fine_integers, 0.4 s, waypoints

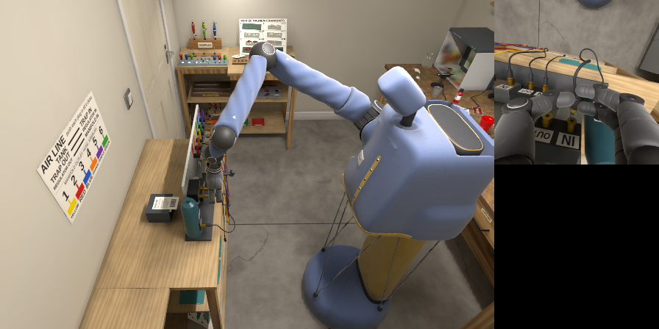R 787 30 1031, 6 -6 -100, -13 99 -7, 1, tips 0 -14 159, 15 7 161, -15 12 160. Base. Camera 656 935 2076, -1 -73 -69, -100 1 0
78715,2955,103077,-2037,30734,-975,120,0,-1399,15880,1517,716,16084,-1517,1227,16035,0,0,0

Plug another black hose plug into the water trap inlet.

80304,3039,103108,-2326,30646,-637,0,0,400,14678,1517,-836,15086,-1517,-323,15135,-5,-8,-2
